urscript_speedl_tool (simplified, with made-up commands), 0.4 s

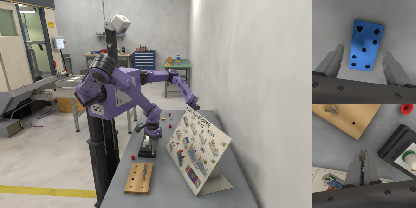R -26 587 940, 0 100 0, -63 0 78, 9. L 235 649 1290, 0 100 0, 61 0 -79, 76. Base. Camera 689, -1 34 94, 100 2 0

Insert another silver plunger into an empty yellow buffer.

right: speedl(in_tool([-0.122, 0.165, -0.042, 0.00, 0.00, 0.00]), a=5)
right: rq_move(255)
left: speedl(in_tool([0.000, 0.000, 0.000, 0.00, 0.00, 0.00]), a=5)
left: rq_move(50)
set_base([0.000, 0.000, 0.000])
